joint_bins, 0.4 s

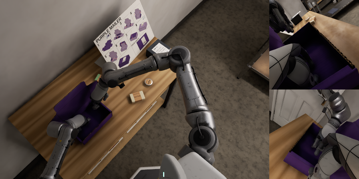R joints 74 58 -79 102 112 -48 -43, 617 -140 95, 1 0 -100, -1 100 0, 23, tips 15 23 122, 17 78 123, 7 47 80, -11 44 71. L joints 56 35 -63 93 83 -57 -31, 621 16 2, 0 0 -100, -1 100 0, 12, tips 17 -30 119, 18 -70 120, 7 -47 79, -11 -44 70. Torso joints 783. Base. Camera 170 115 1303, 27 -33 -90, -74 -67 2

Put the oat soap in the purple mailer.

129 129 133 128 135 118 117 59 128 127 128 128 130 128 128 128 128 128 128 128 131 131 130 133 129 125 132 43 128 126 128 128 131 128 128 128 128 128 128 129 128 128 128 128
